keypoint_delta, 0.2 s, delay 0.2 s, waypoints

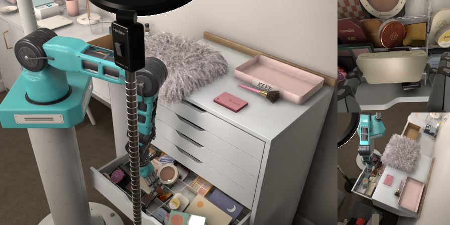R -87 1077 1040, 10 99 14, 71 2 -70, 91, tips 0 -55 122, 19 75 118, 0 51 124, -19 74 118. Camera 1193, 0 58 82, 100 0 0

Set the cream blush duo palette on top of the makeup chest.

R516443488552496505504492503t500507501i500501500m500490501r500501500
